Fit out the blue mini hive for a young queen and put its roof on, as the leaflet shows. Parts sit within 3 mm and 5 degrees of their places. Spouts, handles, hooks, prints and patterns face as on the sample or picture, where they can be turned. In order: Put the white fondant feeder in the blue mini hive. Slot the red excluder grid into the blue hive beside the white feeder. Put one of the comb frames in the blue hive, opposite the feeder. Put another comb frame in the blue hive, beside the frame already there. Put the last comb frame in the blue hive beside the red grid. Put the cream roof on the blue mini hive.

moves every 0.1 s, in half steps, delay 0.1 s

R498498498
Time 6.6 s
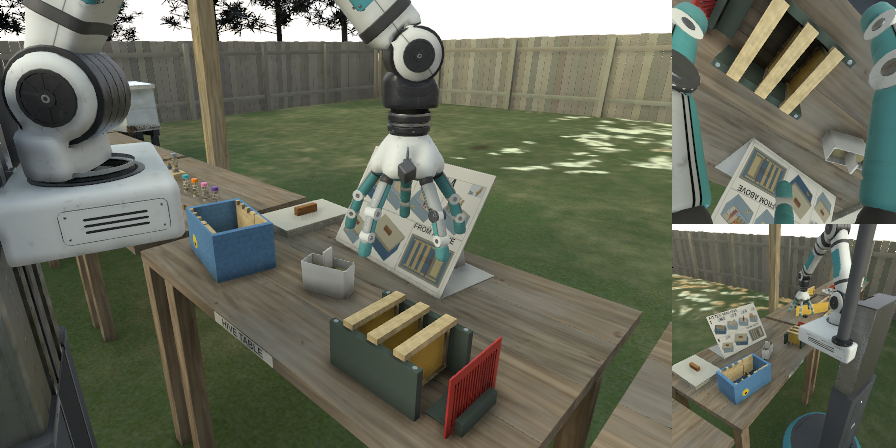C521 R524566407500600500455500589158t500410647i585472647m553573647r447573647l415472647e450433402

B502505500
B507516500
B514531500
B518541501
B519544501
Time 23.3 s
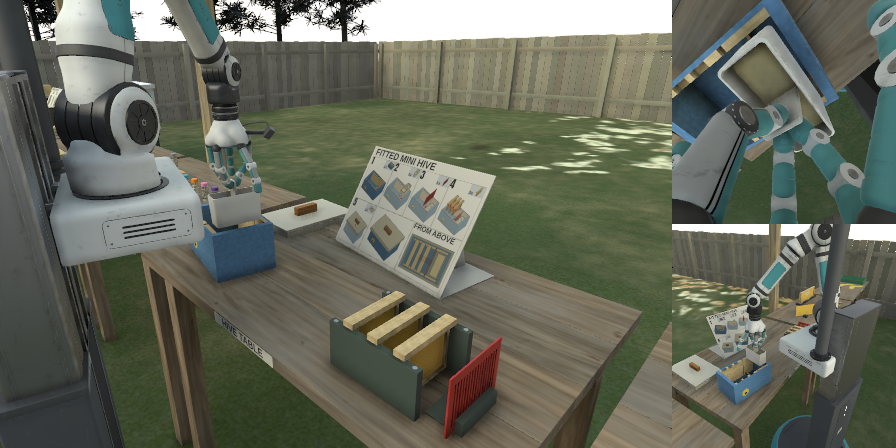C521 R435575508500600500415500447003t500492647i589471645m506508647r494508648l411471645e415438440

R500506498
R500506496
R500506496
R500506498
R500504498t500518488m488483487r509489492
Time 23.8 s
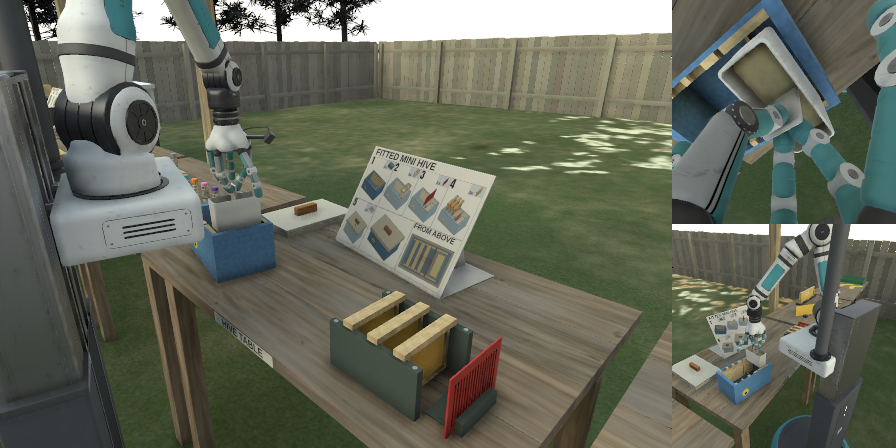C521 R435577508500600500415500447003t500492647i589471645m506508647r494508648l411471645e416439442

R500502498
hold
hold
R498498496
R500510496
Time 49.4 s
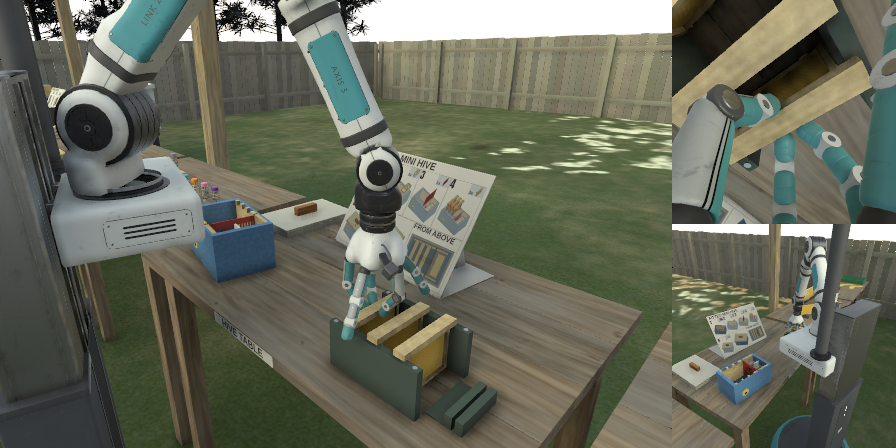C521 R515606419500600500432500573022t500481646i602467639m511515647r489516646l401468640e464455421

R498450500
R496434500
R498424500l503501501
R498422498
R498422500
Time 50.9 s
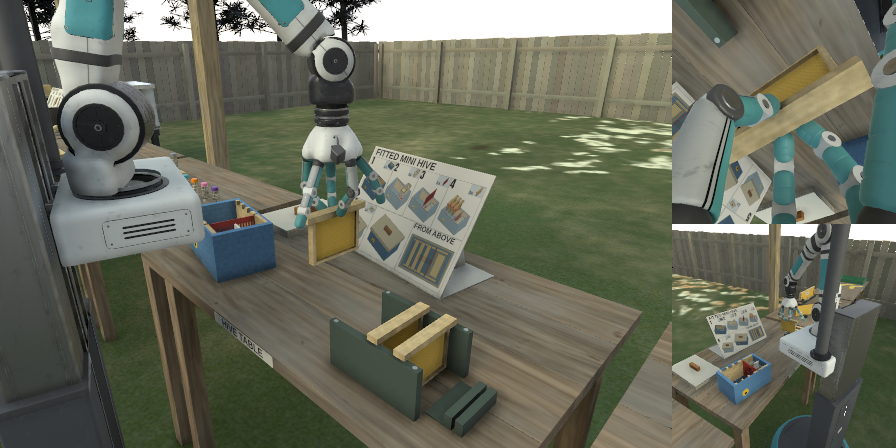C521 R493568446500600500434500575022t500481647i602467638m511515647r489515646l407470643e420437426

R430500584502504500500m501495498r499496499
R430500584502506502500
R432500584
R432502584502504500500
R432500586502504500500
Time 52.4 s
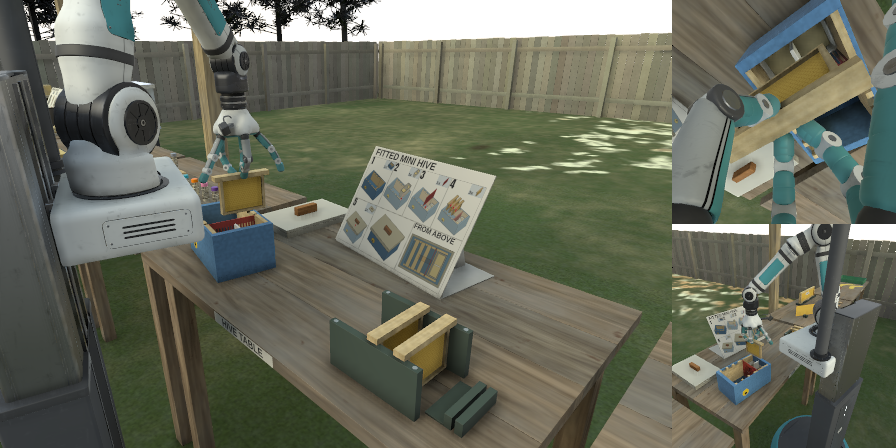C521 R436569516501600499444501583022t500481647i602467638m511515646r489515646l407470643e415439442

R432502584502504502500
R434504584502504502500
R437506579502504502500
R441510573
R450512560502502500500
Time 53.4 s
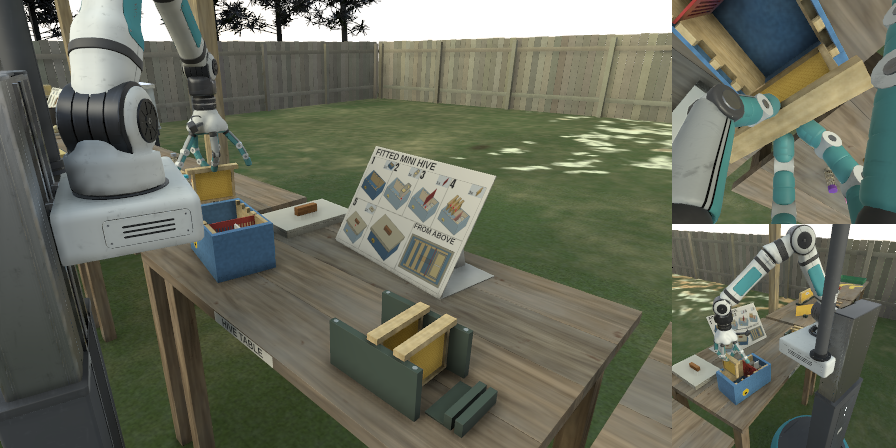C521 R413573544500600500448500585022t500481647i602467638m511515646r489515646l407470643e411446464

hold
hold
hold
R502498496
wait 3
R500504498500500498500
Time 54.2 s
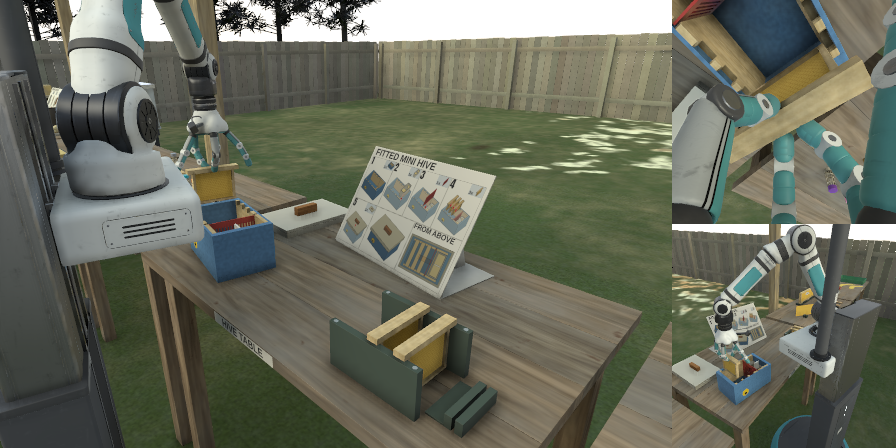C521 R413573544500600500448500585022t500481647i602467638m511515646r489515646l407470643e411446464

R500512498500502496500
R500518498500502496500
R500518498
R500520496
R500524496
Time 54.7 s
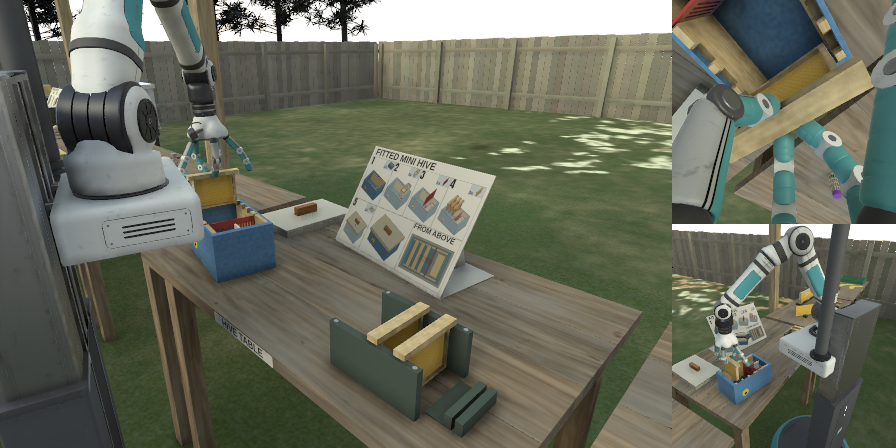C521 R413578544502600500448501586022t500481647i602467638m511515646r489515646l407470643e411448467

R500540498
R500556498
R500566498
R500562498
R500546498
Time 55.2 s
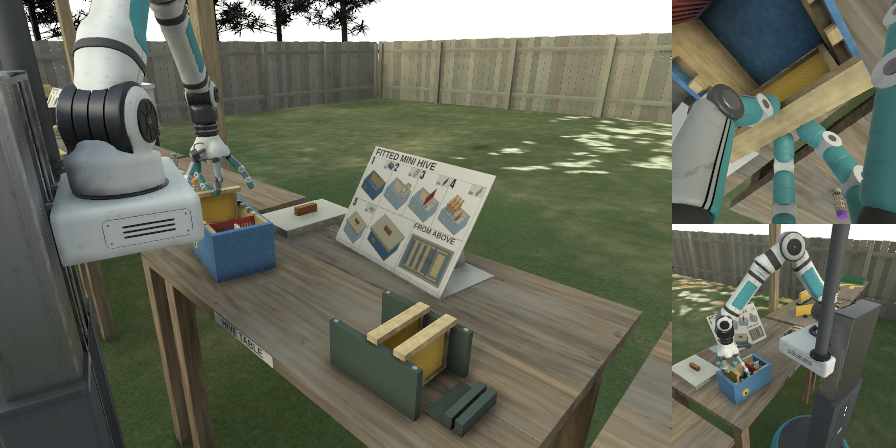C521 R413593544502600500448502586022t500481647i602467638m511515646r489515646l407470643e411454476

R500530496
R500514496
hold
hold
hold
R498500498m501496499r498495498
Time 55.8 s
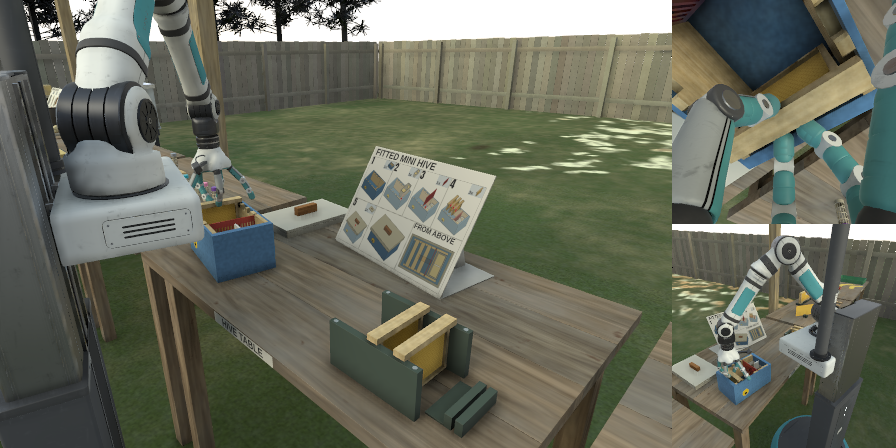C521 R414597544502600500448501586022t500481647i602467638m511515646r489515646l407470643e411456479

R498502498
R500506498
R500508498t500506497m501497499r499497499
R500506498t500502499m500499500r500499500
Rt500499500m500500499r501500500
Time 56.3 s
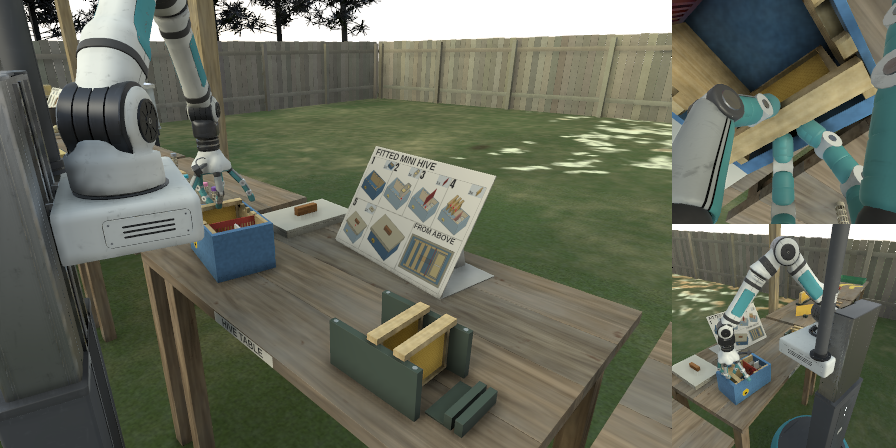C521 R413599544502600500448501586022t500481647i602467638m511515646r488515646l407470643e411457480

Rm501501500r500501500
Rt500499500r499501500
R500498496m501502501
R500494496t500498500m502503501r498502500
R500488496
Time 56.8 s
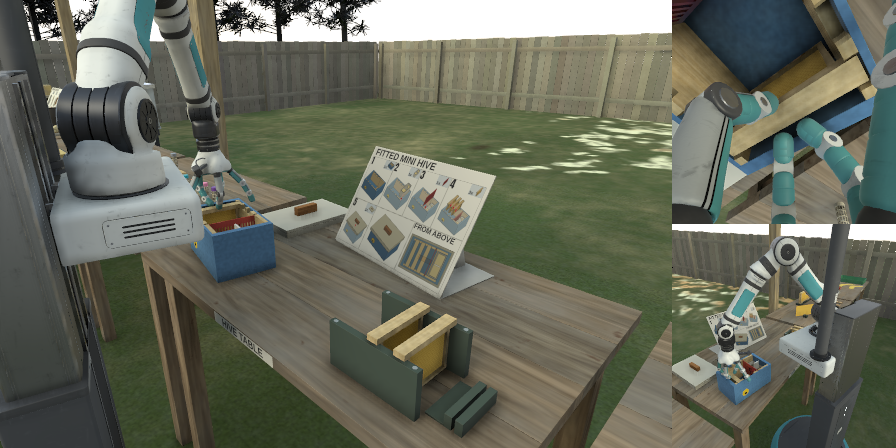C521 R413599544502600500448501586026t500479647i602467638m512516646r487516646l407470643e411457480

R500486498i503499498l494498497
R500490498i506498495l489496494
Ri505498496r500501501l488496492
Rl488496491
Ri504499497l490497492
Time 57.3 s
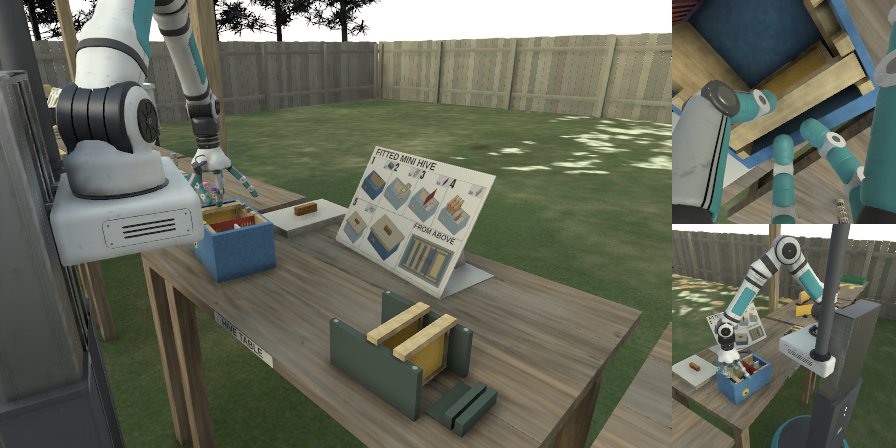C521 R414597544502600500448501586029t500477647i606465635m513518647r486518647l395466636e411456479

R500494498i504499496
R500480498i504499496l496499497
R503464494t500499500m501501500r500501500
R518458474t500496500i506498495m502504500r498503500
R537458451
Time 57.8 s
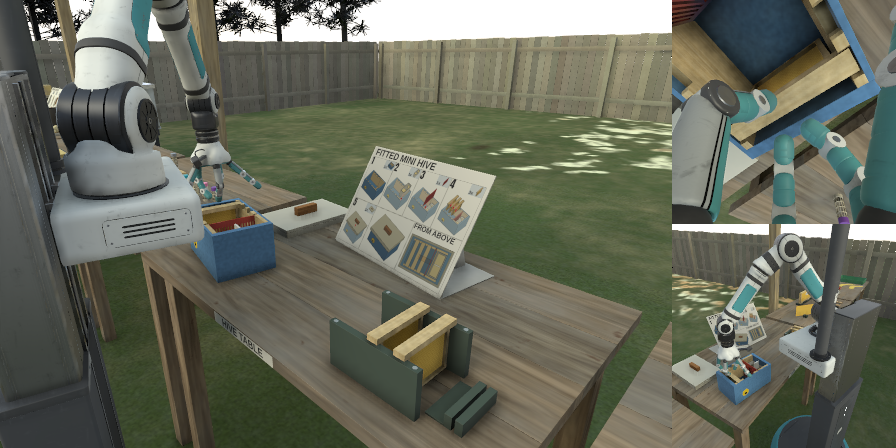C521 R415591542502600500448501586032t500476647i608465634m514519647r486519647l387464629e412452474

R552472432500498500500
R563486421
R568496418498498500500
R568500416498496500500
R568500414500496500500
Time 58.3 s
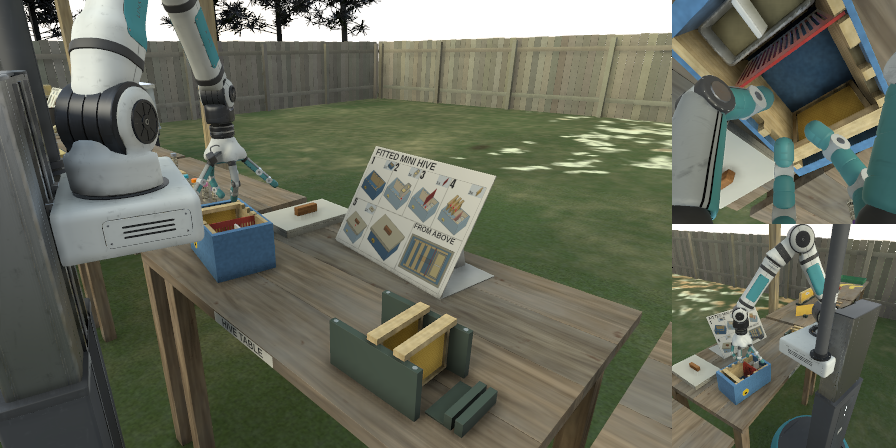C521 R432588522502600500446501584037t500473647i611464631m515522647r485521647l387464630e418445460

R568500412500496500500
R570500412500496500500
R570500414498496498500
R570500414498496498500
R568500414498496500500
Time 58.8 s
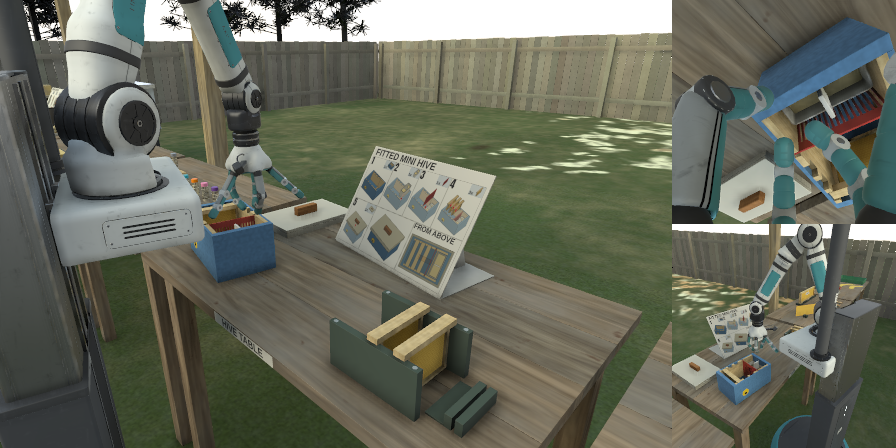C521 R451588499501600500443501582037t500473647i611464631m515522647r485521647l387464630e423441448

R568500414500496500500
R570500414500496498500
R570500412498496498500
R570500412498496500500
R570500414498496500500
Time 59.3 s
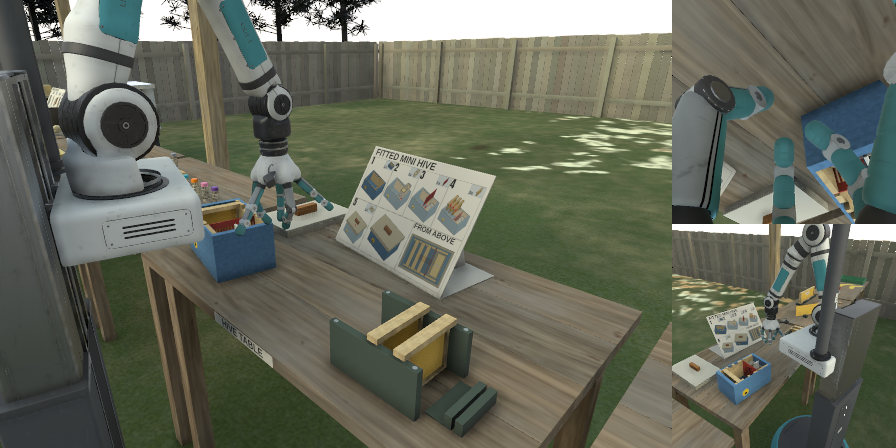C521 R470588475501600501440500580037t500473647i611464631m515522647r485521647l387464630e428440439

R570502414498496500500
R570502414498496498500
R572500412498496498500
R572500412498496500500
R570500412498496500500
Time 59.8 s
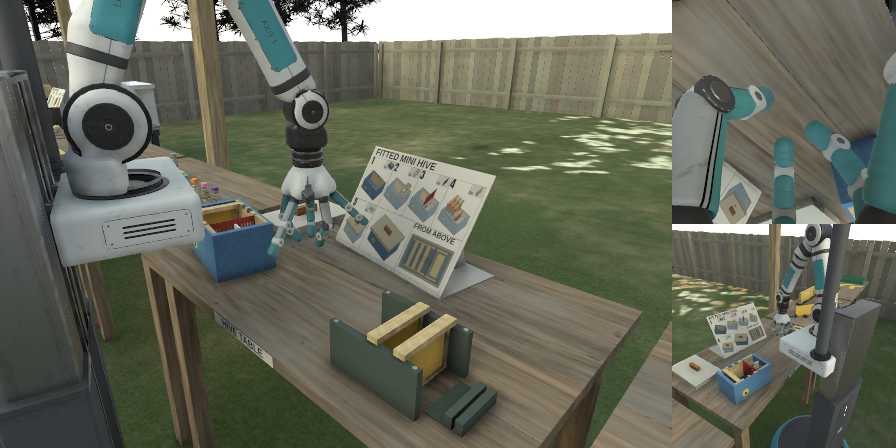C521 R488589452500600501437500578037t500473647i611464631m515522647r485521647l387464630e436441433

R572500414498494498500
R572500414
R570500414498496500500
R570500414500496500500
R572502414500496500500
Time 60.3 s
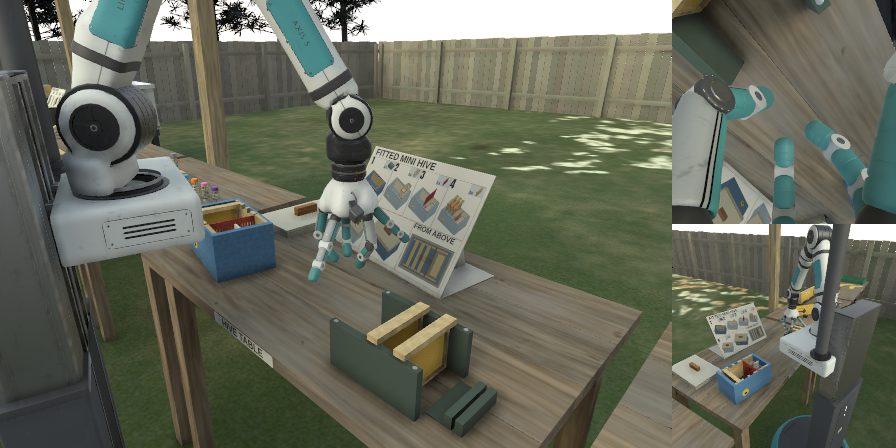C521 R507589429500600501434499575037t500473647i611464631m515522647r485521647l387464630e447445426

R570504414498496500500
R564510419
R554516431
R536522453
R518524476
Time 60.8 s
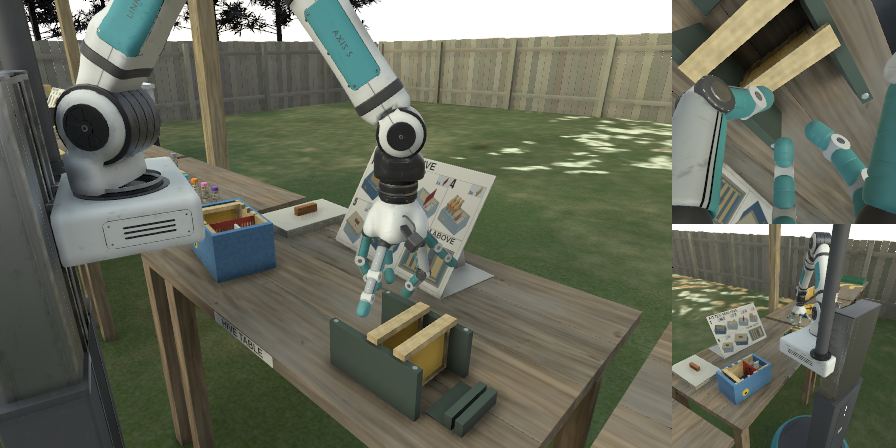C521 R523593410500600501432499574037t500473647i611464631m515522647r485521647l387464630e459452418

R507514491
R500504498
hold
hold
hold
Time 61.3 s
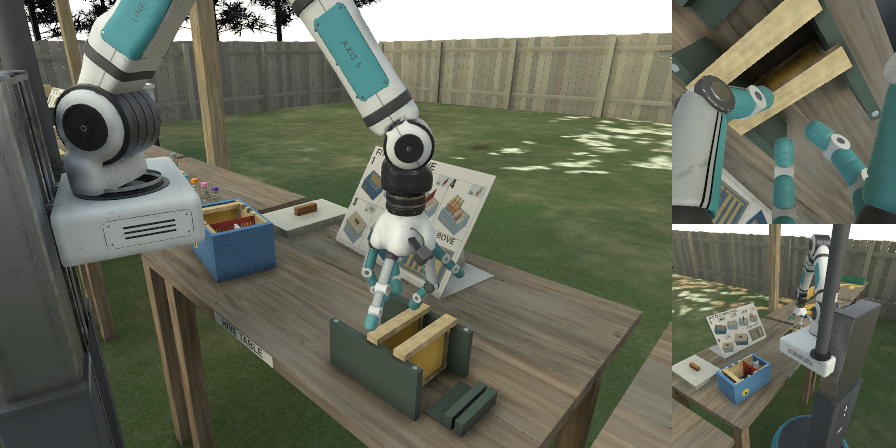C521 R524595409500600500432500574037t500473647i611464631m515522647r485521647l387464630e461453417

hold
hold
R496498502
hold
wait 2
R498514500
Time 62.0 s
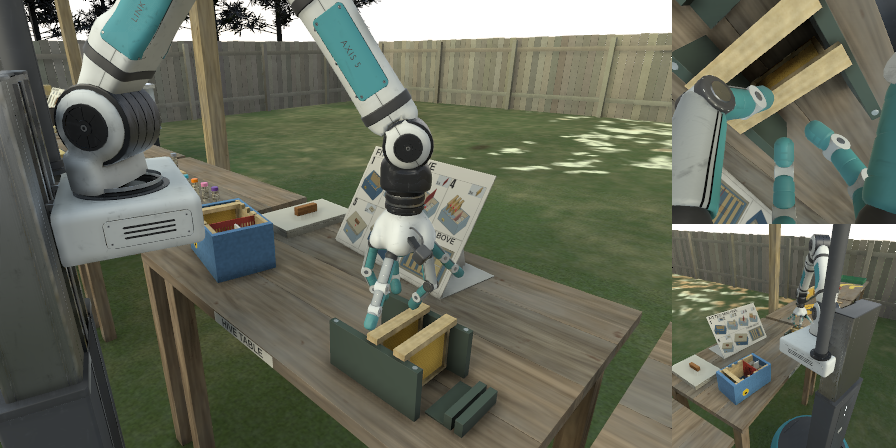C521 R524595409500600500432500574037t500473647i611464631m515522647r485521647l387464630e461453417

R498530500500498500500
R498540500
R498540500
R498532500
R498522500
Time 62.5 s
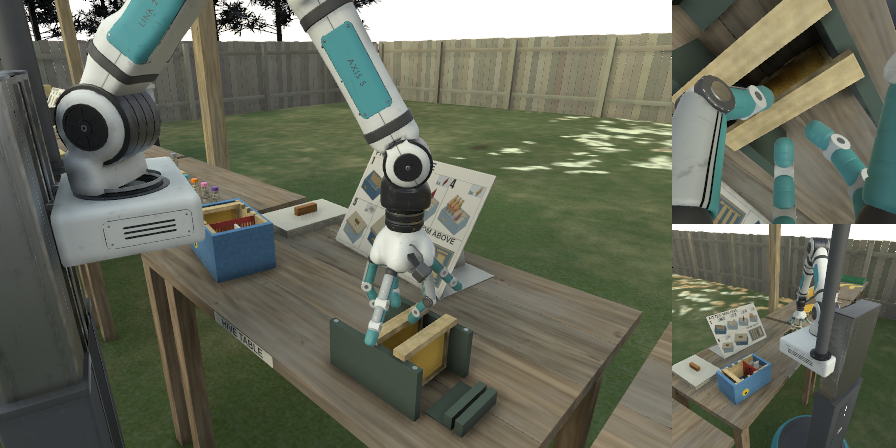C521 R524604409500600500432500573037t500473647i611464631m515522647r485521647l387464630e467458416

hold
hold
Rt500503500m499498500r502498500
Rt500506500m497495500r503495500
Rr503495500
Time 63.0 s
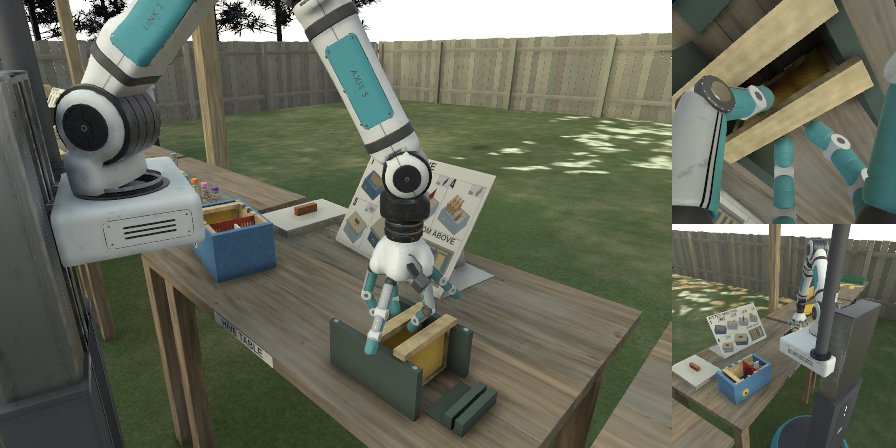C521 R524606409500600500432500573035t500475647i611464631m515521647r485520647l387464630e468459416

R498500498t500506500m497495500r504495500
Rt500506499m496495499r504495499
Rt500506499m496495499r504495499
R498498500t500502499m499498499r501497499
Rt500505497i499500500m498496498r502495497l501500501
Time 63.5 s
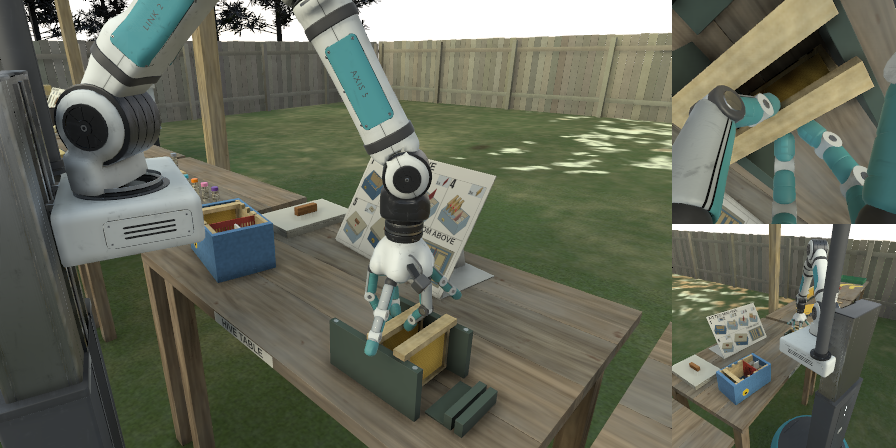C521 R524606409500600500432500573022t500481648i611464631m511516647r489516648l387464630e468459416

Rt500507496i496501503m498495497r503495496l505501504
Rt500508496i495502505r503494497l507502506
Ri496502503l506502505
Rt500507497i498501502l506502505
Ri497501502r502494498l506502505
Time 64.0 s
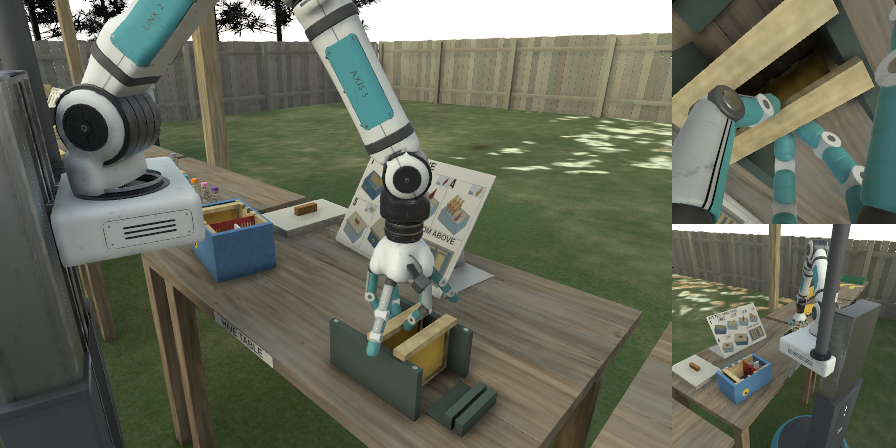C521 R524606409500600500432500573021t500481647i604466637m510515647r490515647l394465635e468459416

R498494500i495501503l506502504
R498480500i497501502m499495498l503501502
R498462500i496501502r501494497
R498440500i496501502l502501501
R498426500
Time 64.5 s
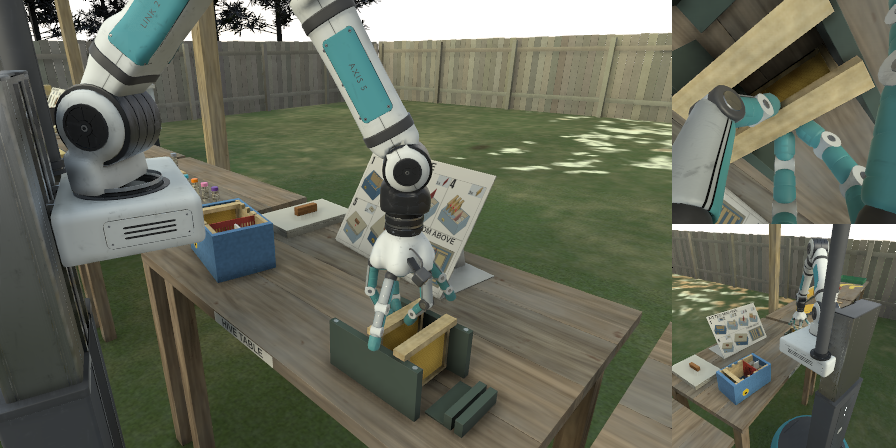C521 R524601409500600500432500573021t500481647i599468640m511515647r490515647l400467639e463455417

R498420500i496502502l503501502
R498420500l503501502
R498420500
R496422502
R484428517
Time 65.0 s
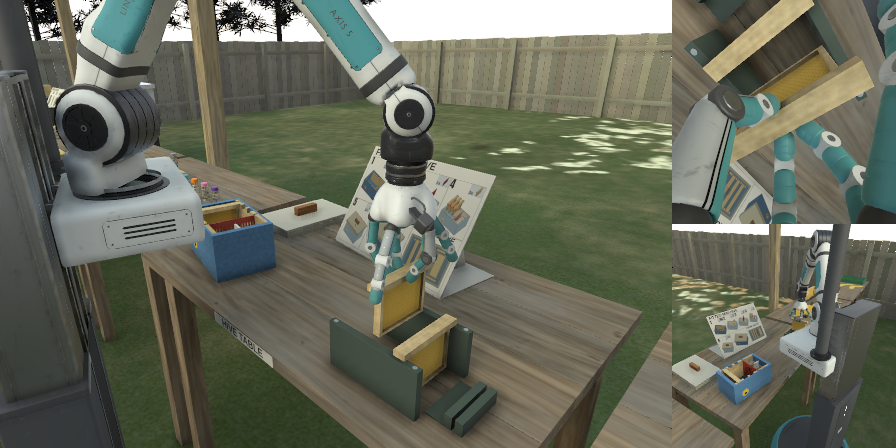C521 R524580410500600500432500573021t500481647i594470642m510515646r490515647l404469642e449446419

R469438535
R451456556t500508496i499500501m500495498r500494498
R439476571500502500500
R431490580502504500500
R428496584502504500500
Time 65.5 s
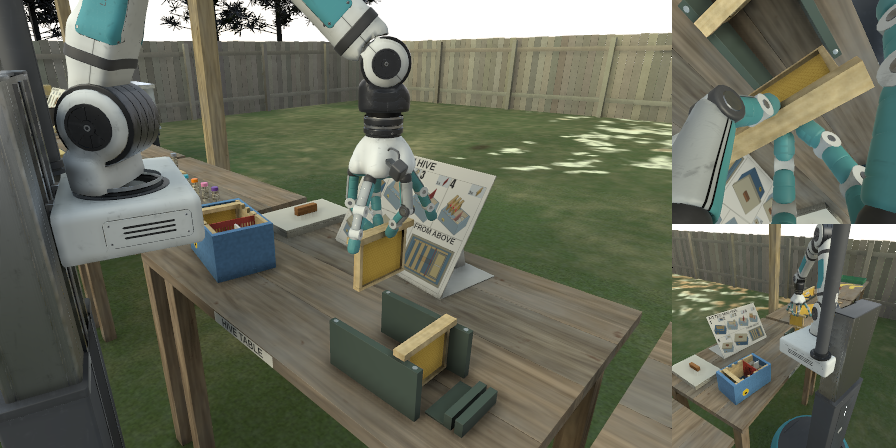C521 R513568423501600500433501574021t500481647i594470643m511515646r490515647l404469642e432440424

R428500584500504502500
R428500584500504502500
R428500584502504500500
R426500584502504500500
R426500584502504502500
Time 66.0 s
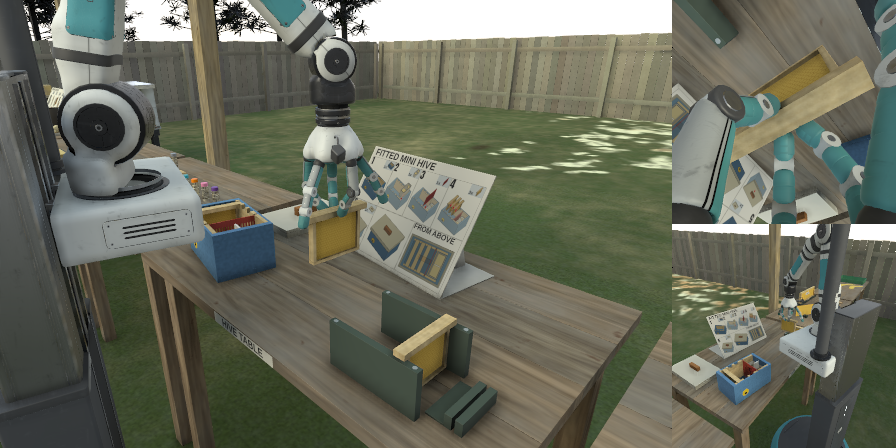C521 R493568446501600499435501576021t500481647i593470643m511515646r490515647l404469642e418437426

R428500584502506502500m501495498
R430500586502506500500
R430500586502504500500
R430500584502504500500
R428500584502504502500
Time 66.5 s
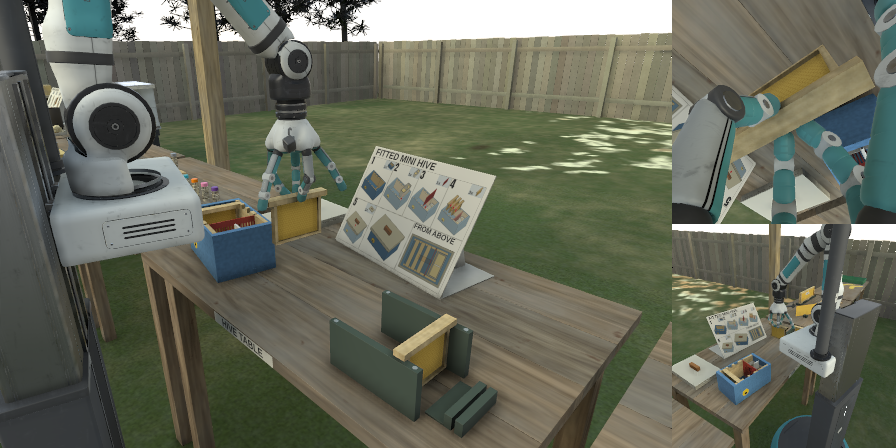C521 R473568470501600499439501579021t500481647i593470643m511515646r490515647l404469642e412437425

R428500586502504502500
R430500586502504502500
R430500586502504502500
R430500586502504500500
R430500586502504500500
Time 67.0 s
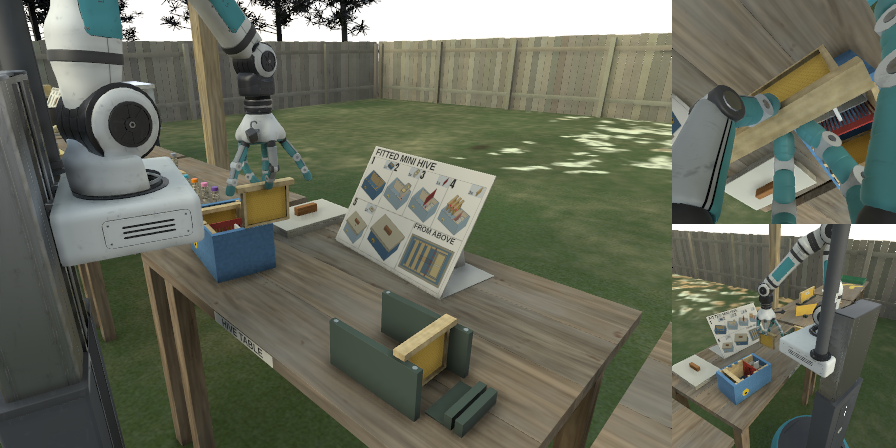C521 R454569493501600499442501582021t500481647i593470643m511515646r490515647l404469642e414437431

R430500586504504502500
R430500586504506502500
R430500586502506502500
R430500584
R432504582502504502500
